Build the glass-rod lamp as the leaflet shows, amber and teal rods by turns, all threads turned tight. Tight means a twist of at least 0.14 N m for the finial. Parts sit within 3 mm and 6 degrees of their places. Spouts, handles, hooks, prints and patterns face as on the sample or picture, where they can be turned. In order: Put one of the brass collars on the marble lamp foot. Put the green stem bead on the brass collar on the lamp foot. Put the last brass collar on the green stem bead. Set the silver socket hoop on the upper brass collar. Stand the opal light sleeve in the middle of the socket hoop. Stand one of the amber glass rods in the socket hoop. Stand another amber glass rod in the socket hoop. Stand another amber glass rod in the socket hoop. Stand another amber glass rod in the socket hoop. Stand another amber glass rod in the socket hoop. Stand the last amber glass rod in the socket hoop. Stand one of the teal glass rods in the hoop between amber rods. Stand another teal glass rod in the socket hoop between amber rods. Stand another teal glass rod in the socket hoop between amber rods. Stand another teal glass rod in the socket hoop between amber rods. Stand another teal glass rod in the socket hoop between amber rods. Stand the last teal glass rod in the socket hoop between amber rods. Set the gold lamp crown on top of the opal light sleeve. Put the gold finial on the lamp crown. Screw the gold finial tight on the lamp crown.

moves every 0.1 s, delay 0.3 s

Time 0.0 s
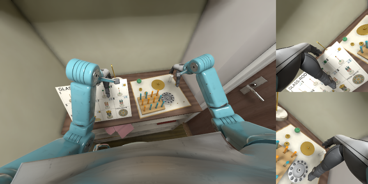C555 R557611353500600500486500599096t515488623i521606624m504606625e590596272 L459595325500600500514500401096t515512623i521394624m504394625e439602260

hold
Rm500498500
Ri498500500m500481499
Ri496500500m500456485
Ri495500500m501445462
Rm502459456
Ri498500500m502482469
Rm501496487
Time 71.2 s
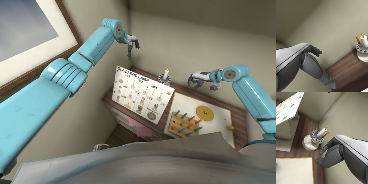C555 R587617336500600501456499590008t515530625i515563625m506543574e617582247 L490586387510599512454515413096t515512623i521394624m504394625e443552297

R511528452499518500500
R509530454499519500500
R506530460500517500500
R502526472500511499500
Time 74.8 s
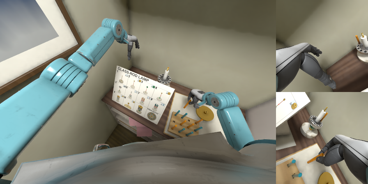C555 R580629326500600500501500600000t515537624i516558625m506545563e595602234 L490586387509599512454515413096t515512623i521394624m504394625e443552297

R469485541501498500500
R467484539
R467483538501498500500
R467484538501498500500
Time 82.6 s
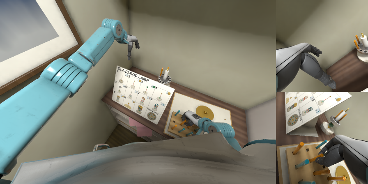C555 R574650295500600500481500598002t515534625i516558626m507544574e582596200 L490586387510599512454515413096t515512623i521394624m504394625e443552297

Ri502486494m500500497
Ri502485495m500500497
R500496500i502485494m500500497
R500487500i502485494m500500497
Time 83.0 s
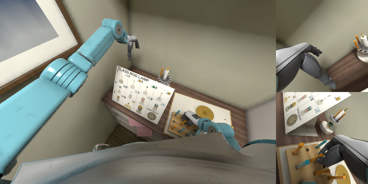C555 R574650295500600500482500598000t515535624i517557625m507544571e582596200 L490586387510599512454515413096t515512623i521394624m504394625e443552297

R500475501
R499463503m500500497
R498455509
R495453520501501500500
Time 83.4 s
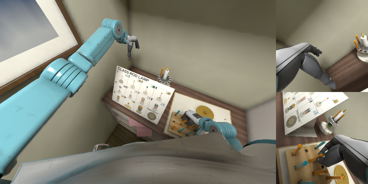C555 R574644295500600500482500598000t515535624i516556625m507544568e583595200 L490586387510599512454515413096t515512623i521394624m504394625e443552297

R495457531m500500497
R495465540500502500500
R496473547500502500500
R498481552m500501499
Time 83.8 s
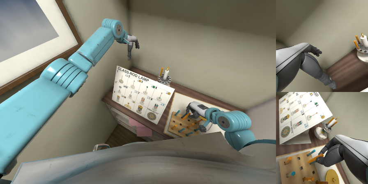C555 R573625303500600501483499599000t515535624i516556625m507544565e589599212 L490586387510599512454515413096t515512623i521394624m504394625e443552297

R499487554501501500500
R499491555
R498494555501501500500e493499554
R496496555502501500500
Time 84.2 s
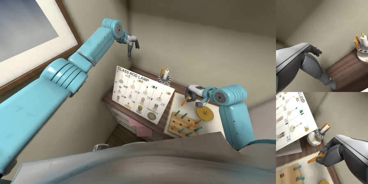C555 R571616325500600501486499599000t515535624i516556625m507545563e593603240 L490586387509599512454515413096t515512623i521394624m504394625e443552297

R495498556502501500500
R494498556
R493499555
R492500555
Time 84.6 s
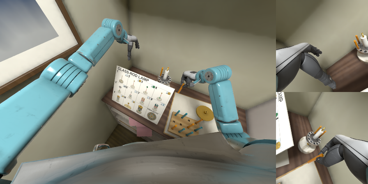C555 R570614349500600502487498599000t515535624i516556625m507545563e590600263 L490586387509599512454515413096t515512623i521394624m504394625e443552297

R491501553
R491502548
R492504537
R495507522
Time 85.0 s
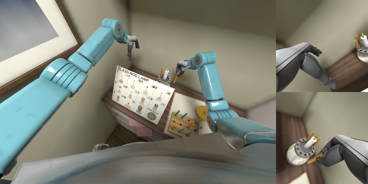C555 R567614372500600501488499599000t515535624i516556625m507545563e583593282 L490586387509599512454515413096t515512623i521394624m504394625e443552297

R497507510
R499504503
hold
hold
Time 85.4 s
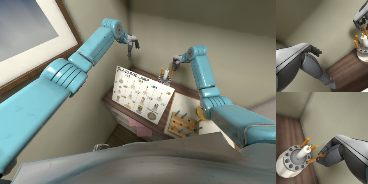C555 R565616383500600502487498599000t515535624i516556625m507545563e579588290 L490586387509599512454515413096t515512623i521394624m504394625e443552297

hold
R500501500
R500504500499500501500
R501506501498500502500
R501505501
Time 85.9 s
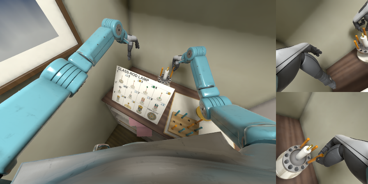C555 R565616383500600503487497599000t515535624i516556625m507545563e579589290 L490586387510599512454515413096t515512623i521394624m504394625e443552297

R500505500
R500506499
R500506500
R500506500
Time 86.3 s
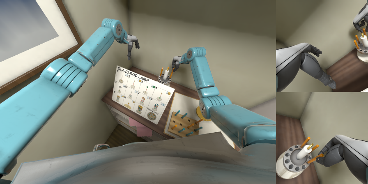C555 R565619383498600501487499599000t515535624i516556625m507545563e578588290 L490586387510599512454515413096t515512623i521394624m504394625e443552297

R500506500
R500506500
R500505500
R500505500t503516495
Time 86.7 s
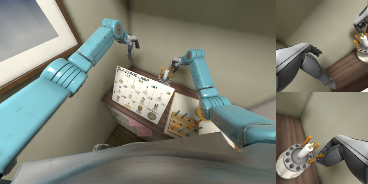C555 R565621383498600501487499599000t515535624i516556625m507545563e578589290 L490586387510599512454515413096t515512623i521394624m504394625e443552297

R500506500t503513496i502488496
R500504500500501500500t501506498i501495498
R500501500500502500500t499500500i500501500
R500500500500502500500t500499500
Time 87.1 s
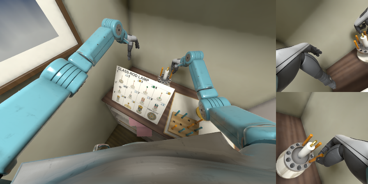C555 R565624383498600501487499599001t516535624i516556625m507545563e578590289 L490586387510599512454515413096t515512623i521394624m504394625e443552297

Rt500498500i500501500
Rt500498500i500501500
Rt500497500i500502500
hold
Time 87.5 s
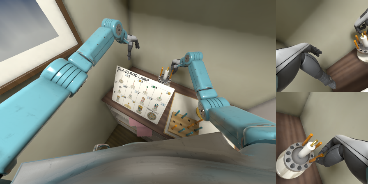C555 R565624383498600501490499599004t515533624i516559626m507545563e577590289 L490586387510599512454515413096t515512623i521394624m504394625e443552297

R500493500t500499500i499502500m500499503
R500484500i499502500m500500504
R501481495500499500500m500498505
R502484488499497500500i500502500m500499506
